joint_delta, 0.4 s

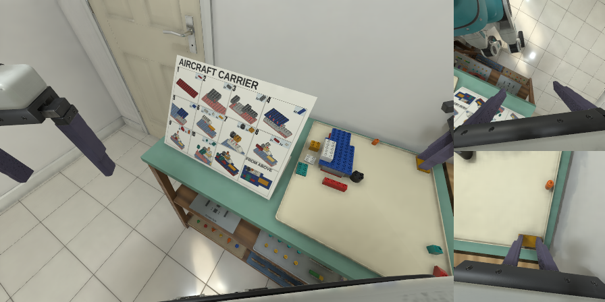R joints 84 64 -103 33 -76 78 -87, 438 -687 22, 0 0 -100, 81 -58 0, 35. L joints 132 61 -108 124 -63 95 -119, 339 250 244, 0 0 -100, 0 100 0, 128. Torso joints 333. Base. Camera 146 -7 497, 64 -6 -77, -9 -100 0

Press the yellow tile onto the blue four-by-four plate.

R503517498535494494517500 B500500500
